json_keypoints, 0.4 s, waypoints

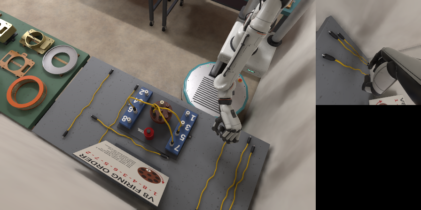R 666 97 120, 62 -5 -78, 41 87 27, 13, tips 24 43 155, 25 91 156, 9 62 105, -14 57 94, -30 55 85. Base. Camera 1005 -85 1129, -32 -18 -93, -48 88 -1
{"arm": {"points": [591.3, 102.9, 213.9, 659.3, 82.5, 115.7, 672.7, 111.0, 124.5], "thumb": [24.0, 42.6, 154.5], "index": [24.6, 91.2, 156.5], "middle": [9.1, 62.0, 105.3], "ring": [-14.0, 57.0, 93.6], "little": [-30.2, 55.4, 84.6]}, "base": [0.0, 0.0, 0.000]}

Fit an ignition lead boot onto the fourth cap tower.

{"arm": {"points": [602.5, 98.8, 219.2, 636.5, 108.7, 103.4, 643.6, 139.2, 112.7], "thumb": [24.0, 42.5, 154.5], "index": [24.6, 91.2, 156.4], "middle": [9.0, 61.9, 104.9], "ring": [-14.1, 56.9, 92.9], "little": [-30.6, 55.7, 84.4]}, "base": [0.1, 0.0, 0.000]}
